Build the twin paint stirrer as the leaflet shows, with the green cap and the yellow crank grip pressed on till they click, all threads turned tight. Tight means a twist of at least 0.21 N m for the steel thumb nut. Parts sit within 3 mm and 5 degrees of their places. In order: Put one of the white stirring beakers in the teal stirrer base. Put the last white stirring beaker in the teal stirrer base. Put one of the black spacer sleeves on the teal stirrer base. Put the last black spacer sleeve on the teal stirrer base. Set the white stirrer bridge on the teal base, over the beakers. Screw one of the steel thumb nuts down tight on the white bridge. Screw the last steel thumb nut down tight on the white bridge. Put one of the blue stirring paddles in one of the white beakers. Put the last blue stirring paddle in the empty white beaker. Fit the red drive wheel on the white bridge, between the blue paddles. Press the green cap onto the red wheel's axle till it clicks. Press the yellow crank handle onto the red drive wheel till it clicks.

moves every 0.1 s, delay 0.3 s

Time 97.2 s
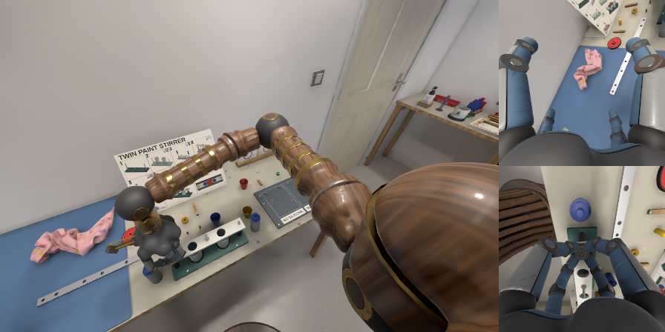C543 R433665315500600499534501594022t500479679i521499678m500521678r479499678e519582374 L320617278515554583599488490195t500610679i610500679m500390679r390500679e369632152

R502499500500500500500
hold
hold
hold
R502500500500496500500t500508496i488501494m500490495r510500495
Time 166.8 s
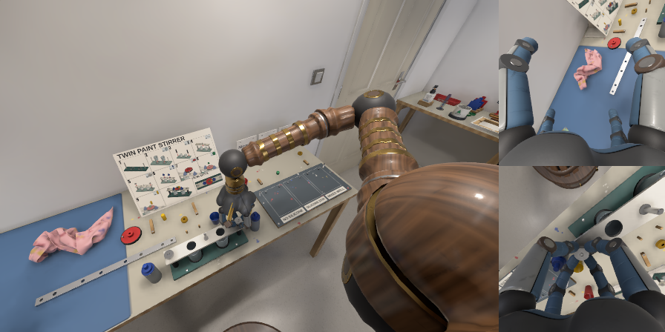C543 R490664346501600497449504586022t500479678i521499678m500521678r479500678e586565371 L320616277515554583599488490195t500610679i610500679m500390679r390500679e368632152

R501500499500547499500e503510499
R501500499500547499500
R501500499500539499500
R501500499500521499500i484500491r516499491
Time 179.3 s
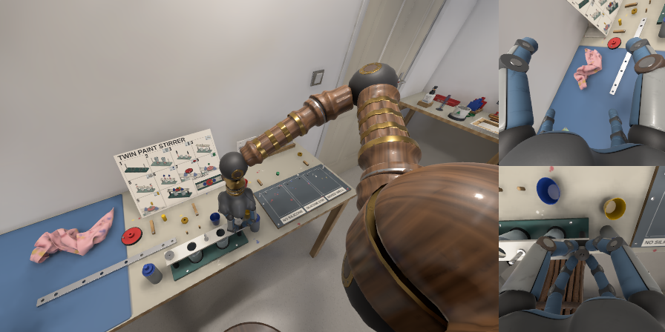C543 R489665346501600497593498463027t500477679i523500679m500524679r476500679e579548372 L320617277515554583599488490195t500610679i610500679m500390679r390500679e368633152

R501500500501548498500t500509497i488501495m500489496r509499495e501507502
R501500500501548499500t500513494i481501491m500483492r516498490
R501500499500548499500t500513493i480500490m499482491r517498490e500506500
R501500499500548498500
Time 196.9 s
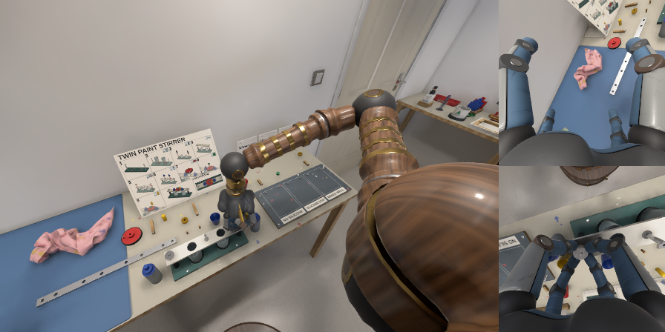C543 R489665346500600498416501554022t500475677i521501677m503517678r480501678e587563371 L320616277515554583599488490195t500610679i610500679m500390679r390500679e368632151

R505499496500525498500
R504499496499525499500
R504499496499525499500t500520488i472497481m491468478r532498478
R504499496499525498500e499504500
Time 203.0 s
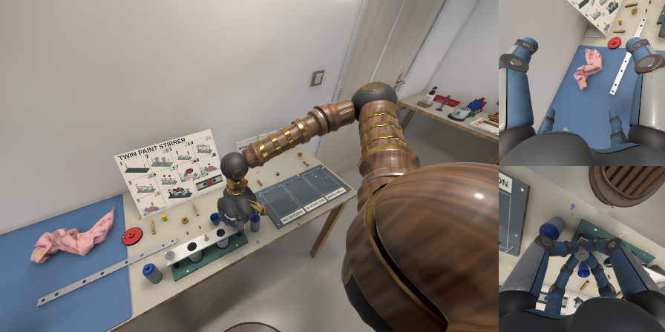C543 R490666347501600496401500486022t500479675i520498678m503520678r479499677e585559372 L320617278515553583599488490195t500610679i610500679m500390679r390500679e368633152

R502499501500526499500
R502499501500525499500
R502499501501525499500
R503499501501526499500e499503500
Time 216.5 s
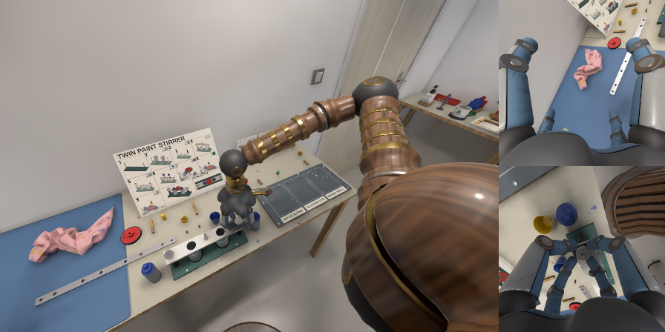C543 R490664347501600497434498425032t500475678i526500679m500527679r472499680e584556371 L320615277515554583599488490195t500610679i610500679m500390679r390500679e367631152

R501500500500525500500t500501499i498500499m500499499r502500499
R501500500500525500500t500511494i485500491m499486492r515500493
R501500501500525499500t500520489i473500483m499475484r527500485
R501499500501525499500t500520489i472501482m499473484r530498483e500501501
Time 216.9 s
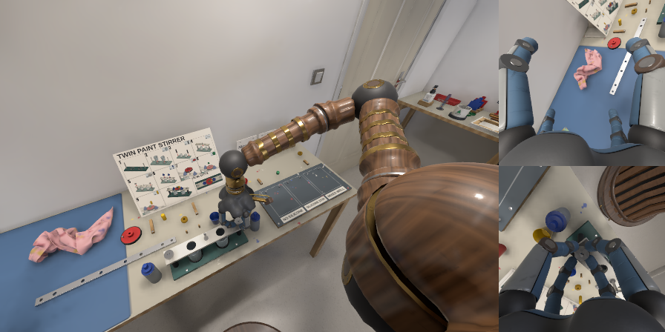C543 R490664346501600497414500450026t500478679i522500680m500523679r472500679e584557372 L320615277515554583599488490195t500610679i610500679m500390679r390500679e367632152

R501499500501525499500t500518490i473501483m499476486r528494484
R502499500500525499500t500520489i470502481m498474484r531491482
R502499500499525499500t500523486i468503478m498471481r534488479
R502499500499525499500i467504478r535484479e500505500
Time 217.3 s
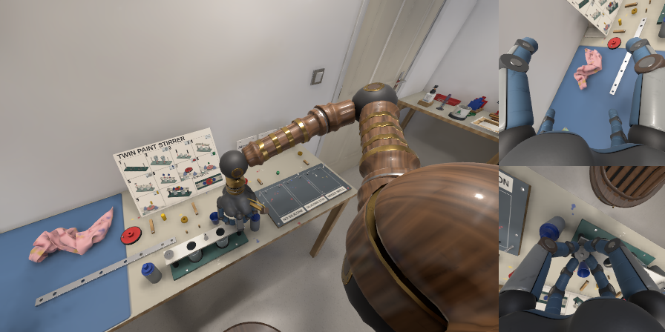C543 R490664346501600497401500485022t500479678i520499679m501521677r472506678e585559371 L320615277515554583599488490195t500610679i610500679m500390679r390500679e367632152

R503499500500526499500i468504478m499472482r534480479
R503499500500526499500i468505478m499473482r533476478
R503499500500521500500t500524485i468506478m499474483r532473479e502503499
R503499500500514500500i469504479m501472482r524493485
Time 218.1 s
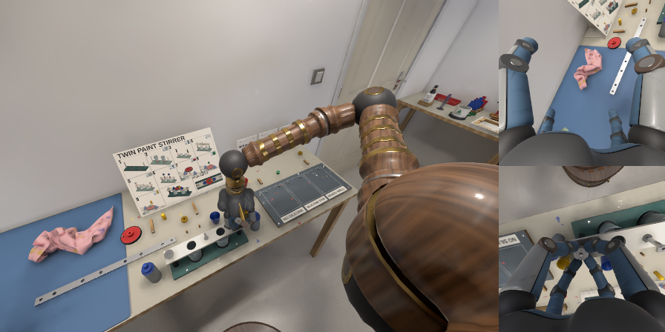C543 R489663346501600497414502551021t500479678i519500678m499519677r480509675e586562371 L320614278515554583599488490195t500610679i610500679m500390679r390500679e367631152

R503498500500513499500t500524485r522491486
R503498500501520499500
R503499500501524499500e500503500
R503499500500526499500
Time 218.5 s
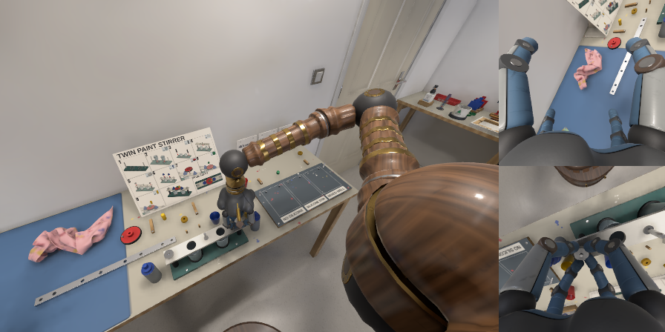C543 R490663346501600497421503561021t500479678i520499678m501520677r481511674e587563371 L320614277515554583599488490195t500610679i610500679m500390679r390500679e367631152

R502499500500526499500
R502499500501525499500r521491487e499501501
R502499499501520499500
R502499499501514499500t501524485i468507479m496471481r520490488
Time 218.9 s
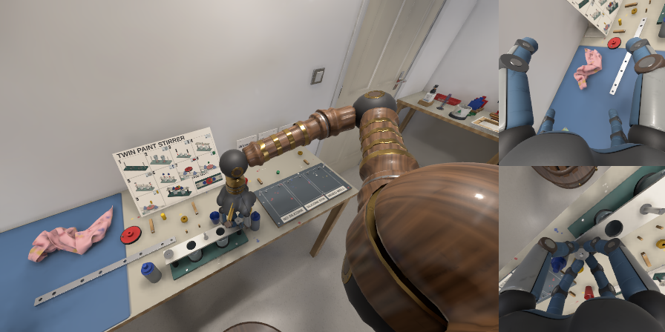C543 R490663346501600497446503584021t500479678i520498678m503520677r482512674e587565371 L320614277515554583599488490195t500610679i610500679m500390679r390500679e367631152

R502499500500510500500
R502499500500509500500t501524485i468509479m494471481r519488489
R502499500501509499500
R502499500501509499500
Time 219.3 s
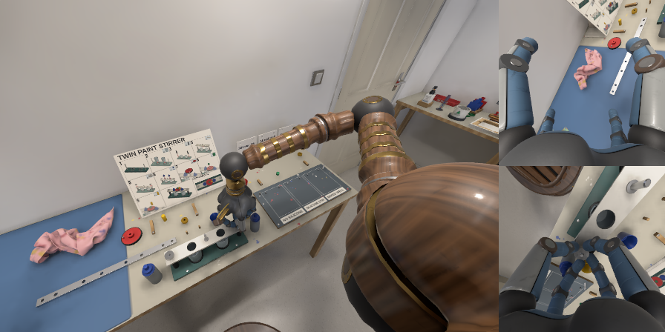C543 R490665346501600497473503596021t500479678i520496678m505520677r483513674e587568371 L320616277515553583599488490195t500610679i610500679m500390679r390500679e368632152

R503499500500509499500t501524485i469511479m493471481r519487488
R504498500500509499500t501524485i470512479m493471481r520485487
R504498500500509499500t501524485i471513480m492471481
R504498500501509500500t502523485i471514480r520484488
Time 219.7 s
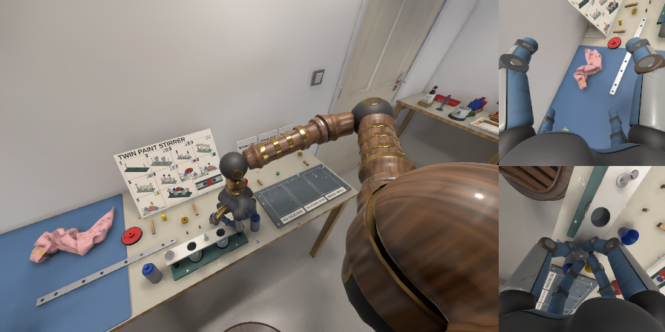C543 R489665346501600497485503599020t500479678i518495677m505519677r482514674e588569371 L320616277515554583599488490195t500610679i610500679m500390679r390500679e368632152

R504498500501509500500t502523485i472515480m491471481r520483488e500498500
R504498500500509499500t502523485i472516480e499498501
R504498500500513499500t502523485m490471480r521482487
R504498500500520499500t502523485i472517479
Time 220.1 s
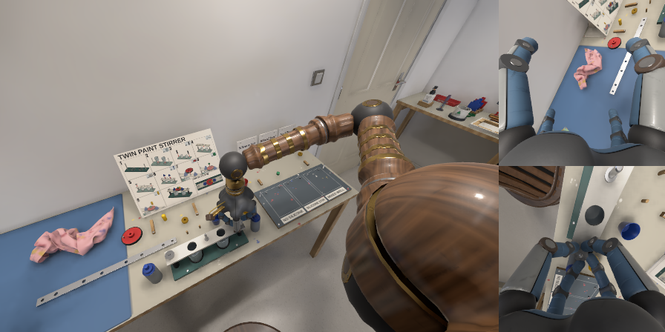C543 R489665346501600497497504600020t500480678i517494677m505519677r482515674e588571371 L320616277515554583599488490195t500610679i610500679m500390679r390500679e368632152

R505498500500525499500t502523485i472518480r521481487e501504499
R505498499501526499500t502523485i472519480m489471481e501501500
R505498499501526499500t502523485r521480487
R505498499500526498500t502523486i472520480m487473482
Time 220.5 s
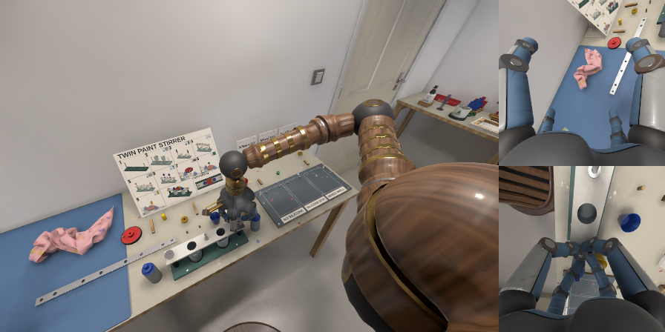C543 R489664346501600497515503599019t500480678i517494677m505519677r482515674e589571371 L320615277515554583599488490195t500610679i610500679m500390679r390500679e368631152

R505498499500521499500t502522486i472521480m486472482r521479487
R505498499500514499500t503522486i472522480m485472481
R505498498500511499500t503523485i473518480m485471480r522478486
R504499497500510499500t503525484i474506482m484474482r521480487
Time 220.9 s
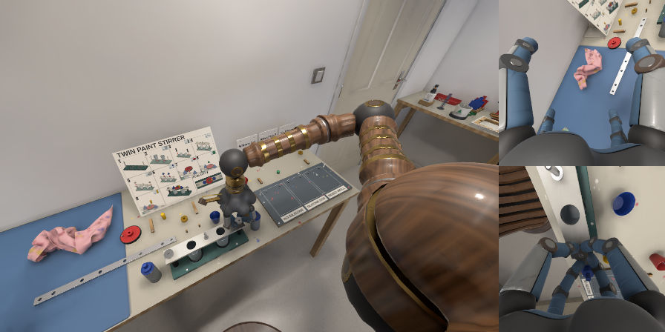C543 R489663346501600497554502584019t500481677i517494677m506519677r482515674e589571370 L320613277515554583599488490195t500610679i610500679m500390679r390500679e367631151

R504499497500509499500t503525484i475505483
R502499499500500500500t503525484m483474483
Rt503525484i475504483
Rt503525484i476504484m483475483
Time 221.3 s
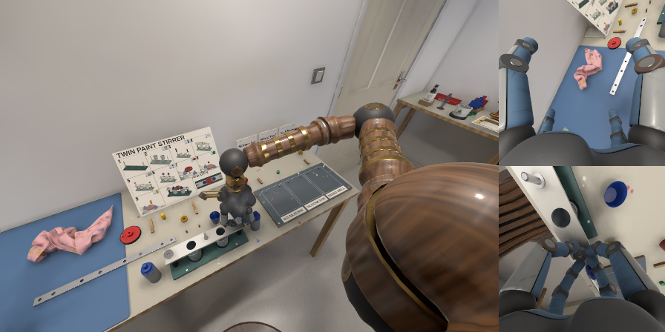C543 R489663347500600497568502574019t500480678i516506676m506518676r482514674e590573370 L320614277515554583599488490195t500610679i610500679m500390679r390500679e367631151

Rt503525483i476503484
Rt503525483i477502484m482475482
R501500499500500500500t503525484i477502485m482475483
Rt503526484i477501485
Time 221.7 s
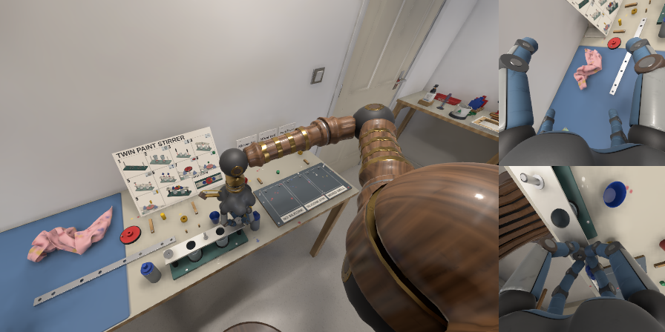C543 R489663347500600497567502574019t500480678i515505676m505518676r481514674e590573370 L320614277515554583599488490195t500610679i610500679m500390679r390500679e367631151

R502499499t503526484i478501486r524481486
Rt503526483i479500486m482476483r524481485
Rt503526483i479499486
R501500499500500500500t503526483
Rt503526483i480499487m481476483
Rt503526483i480498487
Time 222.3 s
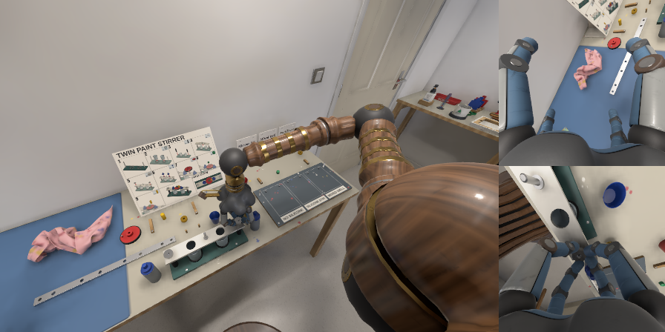C543 R489663348500600497567502575019t500479678i514505676m503518676r480514675e589573370 L320614277515554583599488490195t500610679i610500679m500390679r390500679e367631152

Rt503526482i481497487
R502499499500500500500t502517490i488498493m492484490r517492491
R502499498500497500500t500503499i498500499m498497499r503498499
R503499497501491500500t500499500i501500500m500501500r499500500
R502499497501484500500t500499500i501500500m499502500r499500500
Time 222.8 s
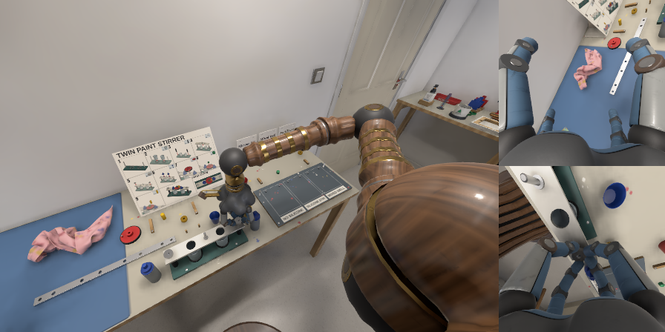C543 R489663348500600497566503575019t500479678i514504676m503517676r479514675e589573370 L320614277515554583599488490195t500610679i610500679m500390679r390500679e367631152

R502500498500476500500t500498499i501500499m499502499r498500500
R502500499500466501500t500498499i501499499m499502499r498500500e497490502
R502500499500459502500t500495500i509498500m498506500r494495501
R502499499499457501500t500495501i512496502m498507502r493491503
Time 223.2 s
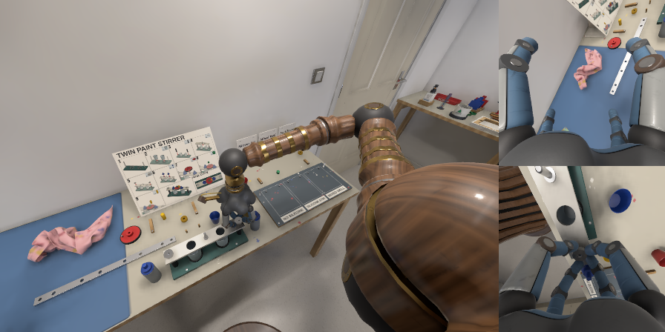C543 R489663347500600497551502586024t500477679i517505677m504520677r478514675e589572370 L320614277515554583599488490195t500610679i610500679m500390679r390500679e367631152

R502499500499457501500t500496501i513494502m498506502r495490503e496492501
R501500500500457501500i507497502m499504502r498492502
R501500500500457502500t500499500i502499501m499503501r500495501e497489501
R501500500500457502500t500501500i499500501
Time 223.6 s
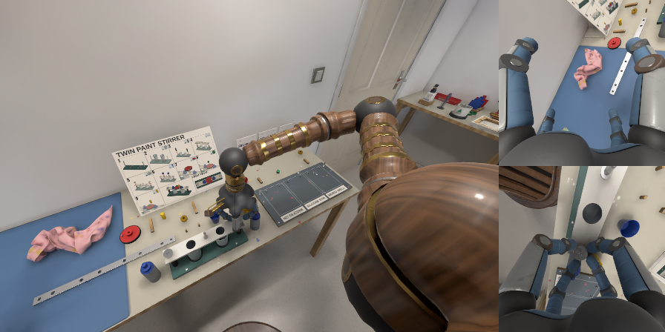C543 R489662347500600497492503600035t500471679i526502677m501526677r472507677e588568371 L320613278515554583599488490195t500610679i610500679m500390679r390500679e366630152

R501500499500464501500t500501500
R501500499500481500500r500499500
hold
hold
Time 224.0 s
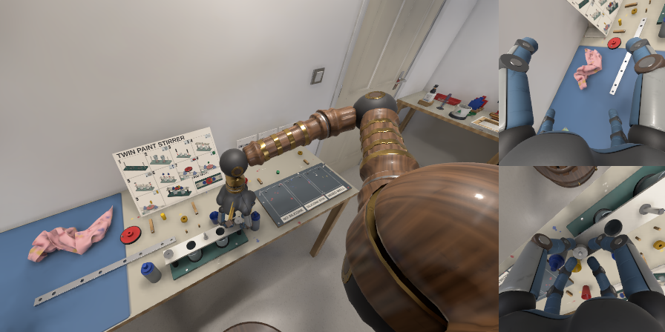C543 R489663347500600497434502575040t500470679i529501679m500529679r471501679e587565371 L320614277515553583599488490195t500610679i610500679m500390679r390500679e367631152

R503500499500500500500t500502499i499499500m500499500r501500500
R505500498i495499500m500495500r504500500
hold
R503500499500501500500i496500500m500499500r505500500
R502500499500502500500i495500500m500500499r505500500
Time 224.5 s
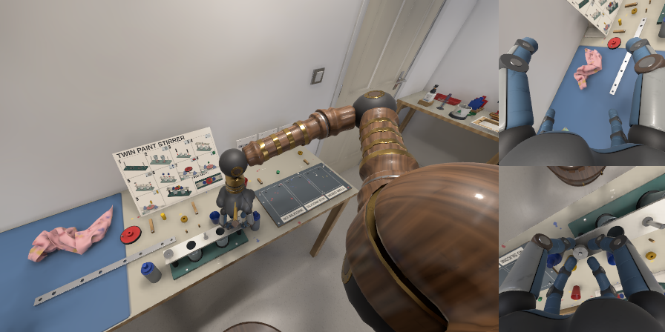C543 R489663347500600497427502568040t500469680i528500679m500529679r471500679e587564371 L320614278515554583599488490195t500610679i610500679m500390679r390500679e367631152

R502500499500504500500i495500500r505500500
R502500500500507500500i501500500m500499499r505500500
R502500500500510499500i499500500m500498499r501500500
R501501500500514499500t500509496i486500493m500486494r513499493e497502501
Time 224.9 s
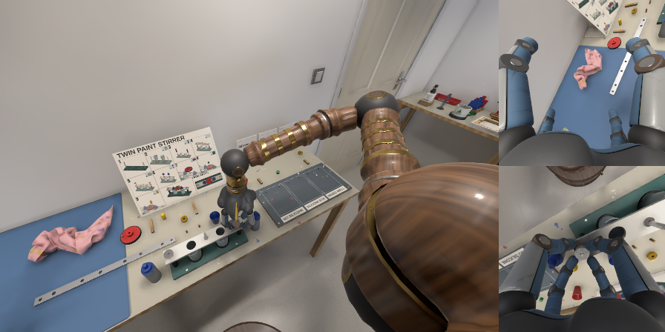C543 R490663347500600497427502569039t500471679i524500679m500529680r476500679e588564371 L320614277515554583599488490195t500610679i610500679m500390679r390500679e367631152

R501501500500516500500t500517491i473501485m500474486r524499485
R501500500500511500500t500522487i466501477m500466478r533499477
Rt500517490i467503478m499467479
R502499499i467504478m497467479
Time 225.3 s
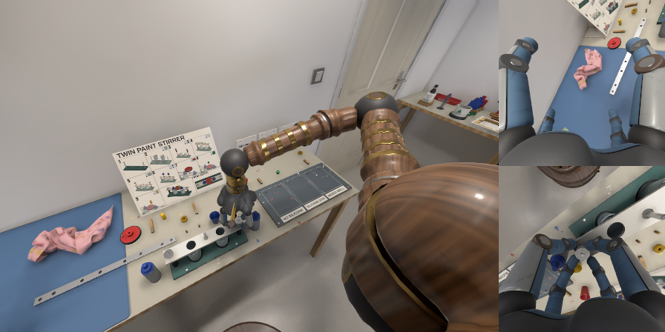C543 R490662347500600497439503579035t500473678i522499679m500528679r479501679e588564371 L320613278515554583599488490195t500610679i610500679m500390679r390500679e366630152

Rt500516491i467505479r531498479
R502499499500502499500
R502499499500512499500
R502499499500522499500
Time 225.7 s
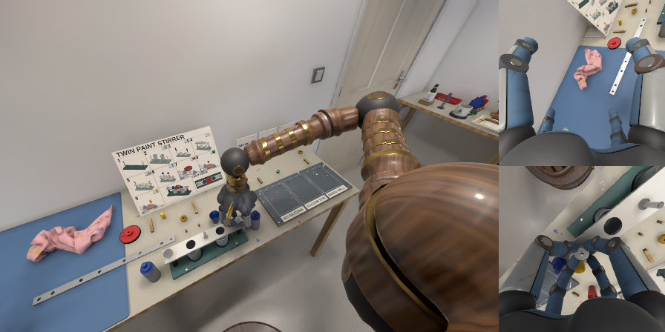C543 R490662347499600497446502584029t500478676i521496678m502526678r480501678e589565370 L320612277515554583599488490195t500610679i610500679m500390679r390500679e366630152

R502499499500527499500i467507478m494467479r531496479
R501499499499526498500i467509479m490467479r530493480e497504502
R501499500499516498500i468512479m487467479r530490480 Le499500501
R502499500500506499500i470514479m484467479r531487479e498500501
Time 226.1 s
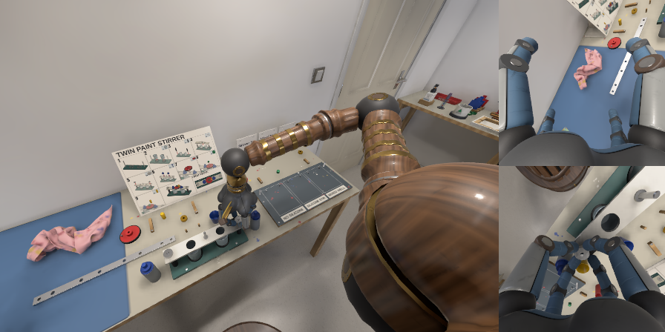C543 R490662347500600498457502590028t500478676i521495678m505526678r481503678e589566370 L320613277515554583599488490195t500610679i610500679m500390679r390500679e366630152

Ri471517480m483468480r531486479
Ri471518480m481468479r531485479
R502500500500500500500i472519480r531484478
Rt501515491i472520480m480467478r532483478
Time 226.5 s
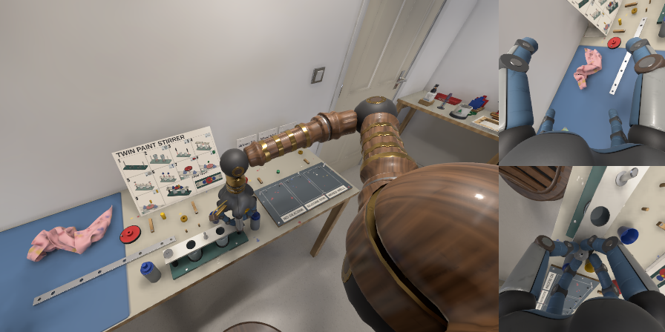C543 R490662346500600498484502599027t500479676i518491677m509525678r480508678e589567370 L320613277515554583599488490195t500610679i610500679m500390679r390500679e367630152

hold
R502499500t501515491i472521481m479467478r532481478
Rt501513493i474514483m486469481r531488480
R503499500499499500500t500506497i490504495m496487494r513493494
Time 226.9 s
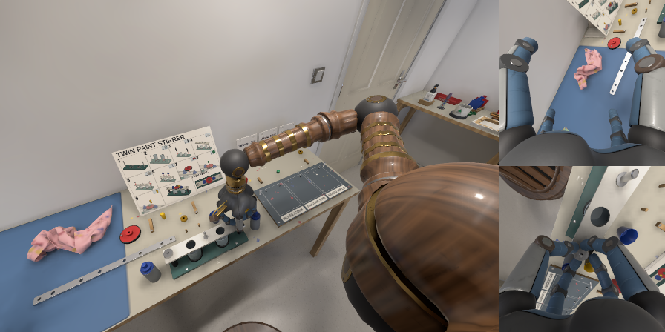C543 R489662347499600499483501599027t500479675i518492677m508525678r479507678e589567371 L320613278515554583599488490195t500610679i610500679m500390679r390500679e366630152

R504499500498495499500t500499500i501500500m501500500r500501500
R504499500499489499500m501501500r499500500
R503500500499482500500t500499500i501501500m500502500r498500500
R502500500499476500500t500499500i500500499m500502500r498500500
R502500500500472501500e497492501
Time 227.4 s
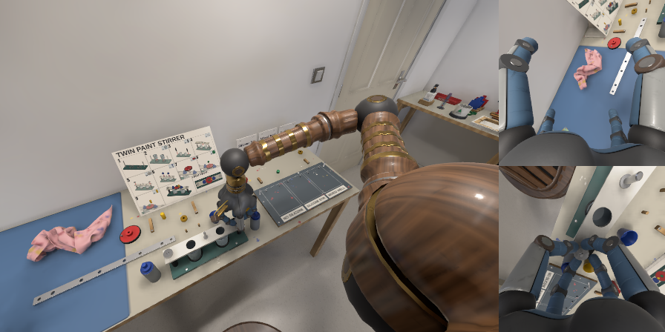C543 R490662347500600498477502597030t500477676i520491678m508526678r479507678e589567370 L320613278515554583599488490195t500610679i610500679m500390679r390500679e366630152

R502500500500470501500m500500499
R502499500500471501500i499499499
R501500499500481500500t500502499
R501500500500493500500i497500498
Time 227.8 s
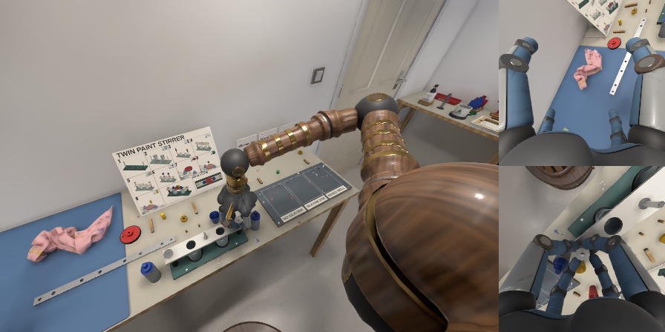C543 R490663347500600497443502582033t500476676i523492678m508528678r477507678e589566371 L320614278515553583599488490195t500610679i610500679m500390679r390500679e367631152

hold
Rm500500501
Rt500495504i501509501m492502502r501493501
Rt500498504i502509502m492498502r504493501
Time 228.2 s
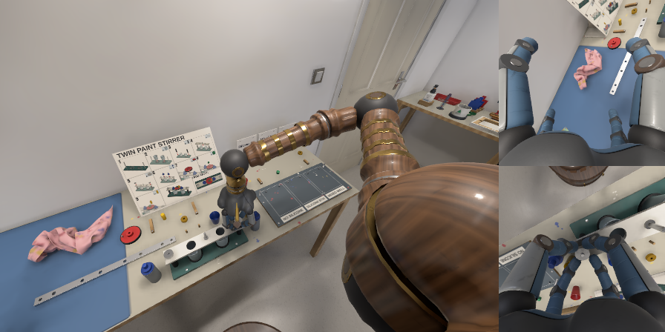C543 R490663347500600497425502566030t500477675i522491677m508527677r477507678e588565371 L320614278515554583599488490195t500610679i610500679m500390679r390500679e367631152

Rt500500502i502508501r505494500
Rt500505500m497497501r506498499
Rt500505500m497496500r501499499
Rt500502500m497495500
R502501499t500499500
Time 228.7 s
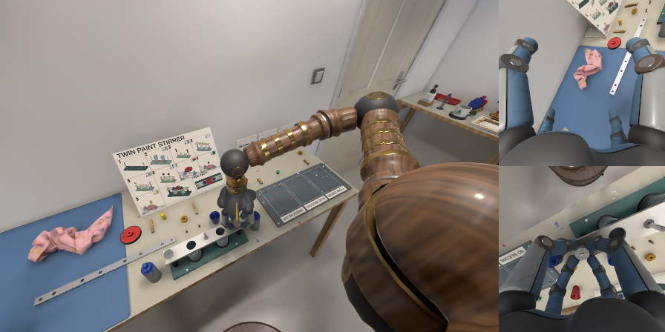C543 R490663347500600497425502566031t500475679i524500679m503526678r478501680e588565371 L320614278515554583599488490195t500610679i610500679m500390679r390500679e367631152

Rt500499499m497494499
Rm497493499
hold
Rm497493499
Rm496493499
Rm496492499
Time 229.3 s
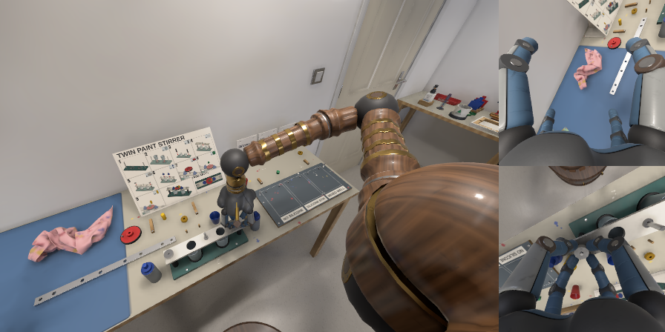C543 R490662347500600497425501566027t500475679i525500678m503522680r478499680e588565371 L320614278515554583599488490195t500610679i610500679m500390679r390500679e367631152

Rt500504498i497500498m496493496r506501497
Rt500513494i484500492m497480489r519500490
Rt500521488i473500484m496469479r530500481
Rt500523486i470500480m497465475r534500477
Ri470499481r533500478
hold
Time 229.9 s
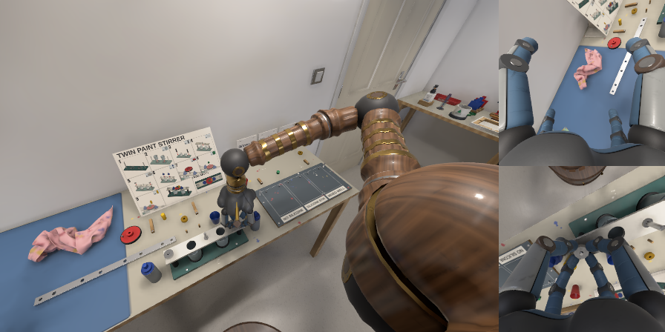C543 R490662347500600498425501566024t500476679i523500678m503520680r479500679e588565371 L320614278515554583599488490195t500610679i610500679m500390679r390500679e367631152

R503501498500502500500i471499482
R503501498500503500500m498466476
R503501498499506499500
R503501498499510499500
R502501498499513499500
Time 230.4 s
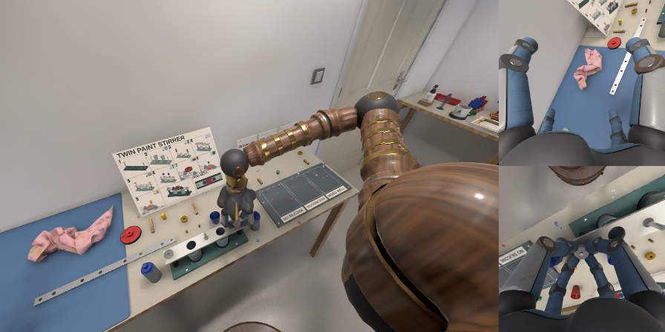C543 R490663347500600498426501567021t500478678i521500677m503519679r480500678e588565371 L320614277515554583599488490195t500610679i610500679m500390679r390500679e367631152

R502501498500516499500i470502481m495466476r531497479
R502501498500512500500
Ri470504480m492466477r530494479
hold
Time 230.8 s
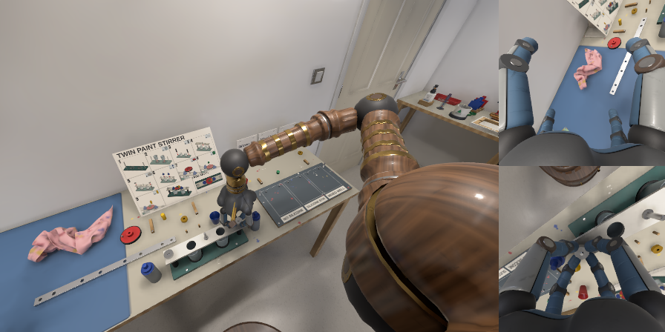C543 R490663347500600497436502577021t500478678i522498677m506518679r481502678e588566371 L320614277515554583599488490195t500610679i610500679m500390679r390500679e367631152

Ri470506481m491466477r530492480
R501500500500500500500
Ri470507480m490466477r530491479
hold
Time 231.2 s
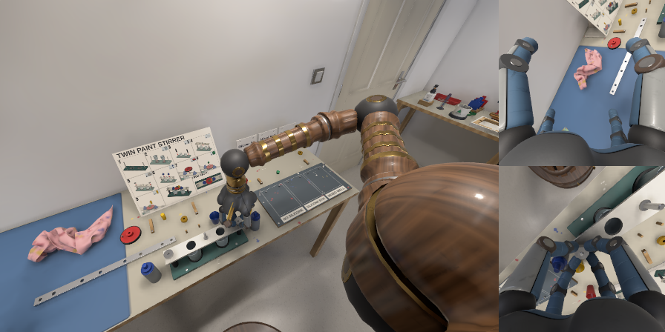C543 R490663347500600498444502583020t500478678i522497677m507518678r482503678e589567370 L320614277515554583599488490195t500610679i610500679m500390679r390500679e367631152

hold
Rt500520488i470506481m492467478r530493480
Rt500510495i485504492m496484491r515496492
Rt500499500i499500500m500500501r501500500
Ri501500500m500501500r499500500
Rt500499500i501500500m500502500r499500500
Rt500499499i501501499m499502499r498499499
